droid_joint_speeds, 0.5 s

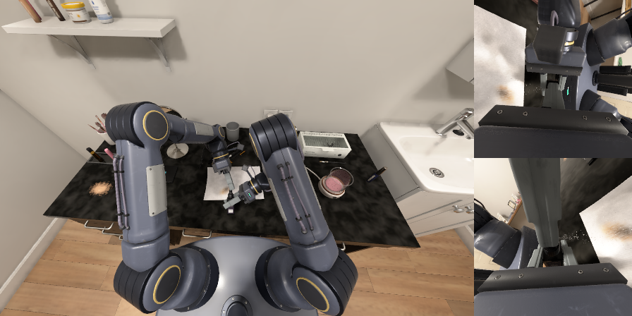R joints -36 65 -40 116 80 85 59, 305 42 73, -38 84 -38, 70 0 -71, 32. L joints -18 49 -5 91 16 82 109, 356 23 124, -67 -31 -67, -71 0 70, 0. Torso joints 443. Head 0 52. Camera 48 0 710, 62 0 -79, 0 -100 0

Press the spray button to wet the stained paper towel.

[0.00, 0.00, 0.00, 0.00, 0.00, 0.00, 0.00, 1.00, 0.00, 0.00, 0.00, -0.18, 0.00, 0.17, 0.05, 1.00, 0.000, 0.00, 0.00]
